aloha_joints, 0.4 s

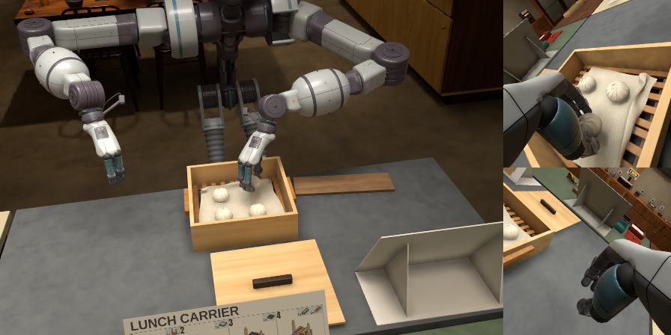R joints -7 95 29 116 78 -49 22, 641 -467 205, 0 0 -100, 98 20 0, 24, tips 21 35 153, 30 80 155, 6 80 154. L joints 106 38 -95 120 49 -59 53, 624 -46 92, -1 0 -100, -77 64 1, 44, tips 21 -24 153, 30 -89 155, 6 -88 155. Torso joints 444. Base. Camera 2046 -291 1125, -82 14 -56, 20 98 -4
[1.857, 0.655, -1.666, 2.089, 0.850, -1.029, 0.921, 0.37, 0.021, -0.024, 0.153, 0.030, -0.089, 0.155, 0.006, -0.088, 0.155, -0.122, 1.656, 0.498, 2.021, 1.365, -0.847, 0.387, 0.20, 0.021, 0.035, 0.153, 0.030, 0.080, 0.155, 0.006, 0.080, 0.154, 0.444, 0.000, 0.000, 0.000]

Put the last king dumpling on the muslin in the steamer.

[1.808, 0.650, -1.682, 2.069, 0.789, -1.007, 0.931, 0.25, 0.022, -0.027, 0.153, 0.030, -0.086, 0.155, 0.006, -0.087, 0.154, -0.122, 1.655, 0.498, 2.021, 1.365, -0.847, 0.387, 0.20, 0.021, 0.036, 0.153, 0.030, 0.080, 0.155, 0.006, 0.081, 0.154, 0.444, 0.000, 0.000, 0.000]
